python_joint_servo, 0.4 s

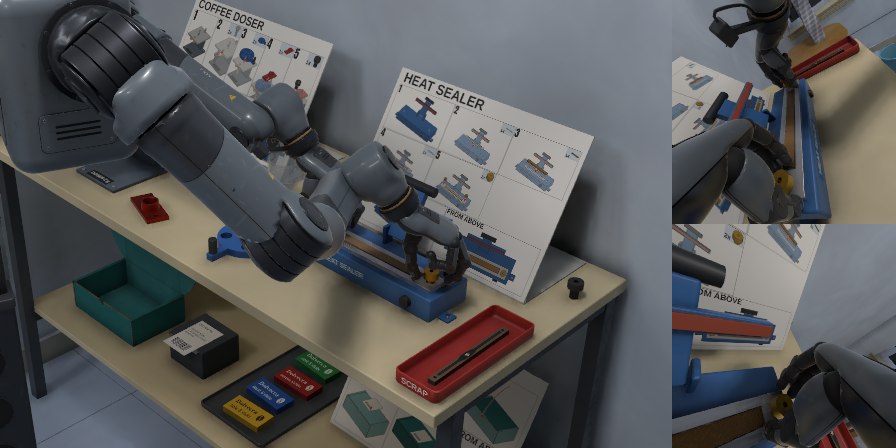R joints 34 30 -64 85 6 -75 93, 595 -117 71, 0 -1 -100, 90 -43 1, 36, tips 17 20 124, 26 73 124, 6 73 124, -13 40 66. L joints 30 53 -68 106 33 -36 27, 504 97 72, -1 -1 -100, -71 70 0, 36, tips 17 -20 123, 26 -73 124, 6 -73 124, -13 -40 67. Torso joints 775. Base. Camera -170 -1378 1001, 37 79 -50, 91 -41 2
right.servo_j([0.590, 0.529, -1.112, 1.481, 0.110, -1.303, 1.617])
right.gripper.move(0.036)
right.move_thumb(0.017, 0.020, 0.124)
right.move_index(0.026, 0.073, 0.124)
right.move_middle(0.006, 0.073, 0.124)
right.move_ring(-0.013, 0.040, 0.066)
left.servo_j([0.522, 0.920, -1.186, 1.852, 0.578, -0.622, 0.467])
left.gripper.move(0.036)
left.move_thumb(0.017, -0.020, 0.123)
left.move_index(0.026, -0.073, 0.124)
left.move_middle(0.006, -0.073, 0.124)
left.move_ring(-0.013, -0.040, 0.067)
torso.move(0.775)
base.move(0.000, 0.000, 0.000)

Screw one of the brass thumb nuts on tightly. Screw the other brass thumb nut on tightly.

right.servo_j([0.586, 0.600, -1.127, 1.530, 0.144, -1.167, 1.470])
right.move_middle(0.006, 0.072, 0.124)
right.move_ring(-0.013, 0.040, 0.067)
left.servo_j([0.398, 0.852, -1.085, 1.861, 0.342, -0.739, 0.702])
left.move_index(0.026, -0.074, 0.124)
left.move_middle(0.006, -0.074, 0.125)
